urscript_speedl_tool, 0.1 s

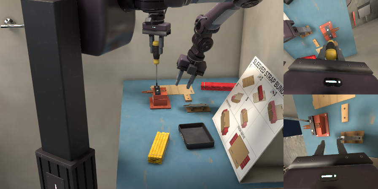R 159 589 1456, -32 92 20, 94 33 1, 40. L 53 469 1541, 0 100 0, -88 0 47, 29. Base. Camera 707, -1 40 92, 100 2 0

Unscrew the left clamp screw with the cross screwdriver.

speedl(in_tool([0.000, 0.000, 0.000, 0.00, 0.00, 0.00]), a=5) # right
rq_move(163) # right
speedl(in_tool([0.000, 0.000, 0.000, 0.03, -0.01, 2.24]), a=5) # left
rq_move(255) # left
set_base([0.000, 0.000, 0.00])
